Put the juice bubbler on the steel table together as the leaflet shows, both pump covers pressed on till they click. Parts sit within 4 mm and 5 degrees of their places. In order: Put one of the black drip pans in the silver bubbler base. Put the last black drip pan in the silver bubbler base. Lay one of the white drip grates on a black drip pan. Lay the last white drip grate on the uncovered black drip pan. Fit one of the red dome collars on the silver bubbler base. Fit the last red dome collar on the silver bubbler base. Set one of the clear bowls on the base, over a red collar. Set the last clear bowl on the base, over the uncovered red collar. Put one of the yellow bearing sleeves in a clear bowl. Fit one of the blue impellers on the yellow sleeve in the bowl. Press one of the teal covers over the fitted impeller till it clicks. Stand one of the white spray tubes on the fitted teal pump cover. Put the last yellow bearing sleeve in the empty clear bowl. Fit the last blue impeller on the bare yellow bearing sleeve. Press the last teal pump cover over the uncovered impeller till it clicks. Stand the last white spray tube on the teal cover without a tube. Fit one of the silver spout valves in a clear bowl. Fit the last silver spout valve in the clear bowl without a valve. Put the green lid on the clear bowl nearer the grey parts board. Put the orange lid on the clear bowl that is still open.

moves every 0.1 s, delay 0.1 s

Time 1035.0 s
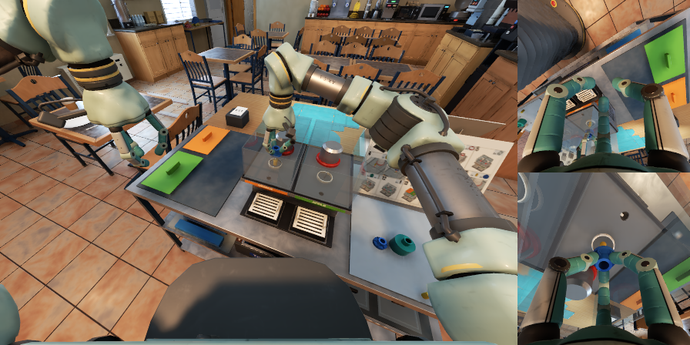C546 R514594360500600500404500528019t500483646i515509646m484510646e569548319 L436567322500600500407500538030t500523647i520489647m480488647e378531287

R501500499
hold
hold
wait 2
R503499498
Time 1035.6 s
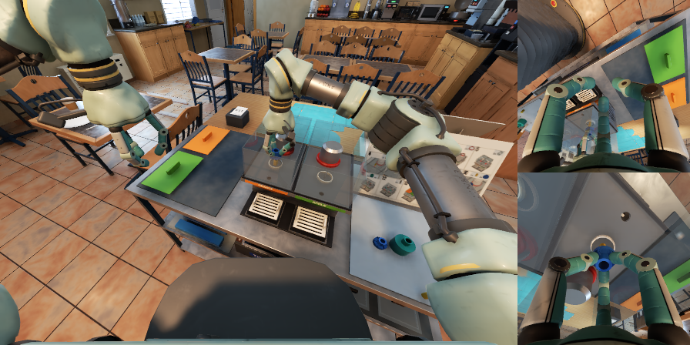C546 R514596360500600500404500528019t500483646i515509646m484510646e570550319 L436567322500600500407500538030t500523647i520489647m480488647e379531288

hold
hold
hold
R501498498
hold
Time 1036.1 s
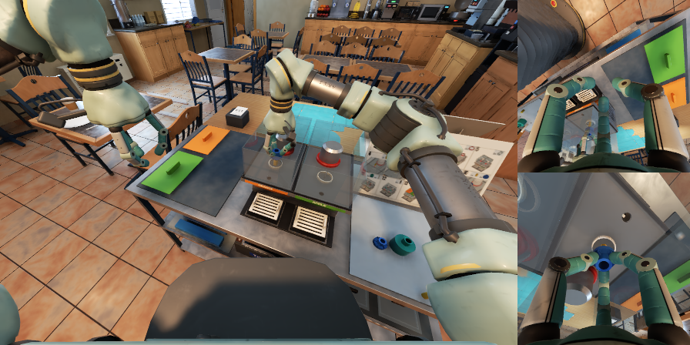C546 R514596360500600500404500528019t500483646i515509646m484510646e570550319 L436567322500600500407500538030t500523647i520489647m480488647e379531288

hold
Rt500510495i487494494m514493493
hold
hold
R501500499
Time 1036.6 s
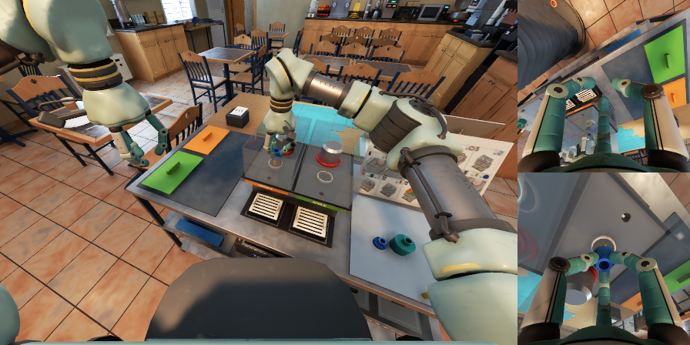C546 R514596360500600500404500528019t500483646i515509646m485510646e571550319 L436567322500600500407500538030t500523647i520489647m480488647e379531288

R501503499
R501505499e497510501
R501506499e499510500
R501506499
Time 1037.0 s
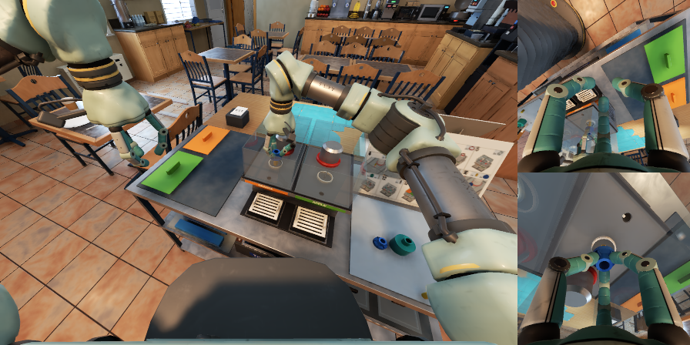C546 R515597360500600500404500528019t500484646i515509646m485510646e571550319 L436567322500600500407500538030t500523647i520489647m480488647e379530288

R501505499
R501506499
R501506499
R502506499
